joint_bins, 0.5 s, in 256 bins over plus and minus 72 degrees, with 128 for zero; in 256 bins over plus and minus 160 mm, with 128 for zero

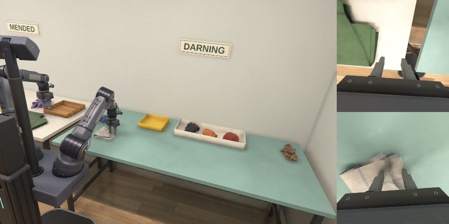R joints -9 53 -1 77 -24 56 37, 569 -134 16, 1 0 -100, -25 -97 0, 43. L joints 4 19 -10 86 -17 71 -8, 463 363 182, 0 0 -100, 0 -100 0, 40. Torso joints 458. Base. Camera -740 -907 861, 89 23 -40, 28 -96 8

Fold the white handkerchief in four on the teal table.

129 129 128 128 128 127 128 100 128 128 128 128 128 128 128 92 128 128 128 128
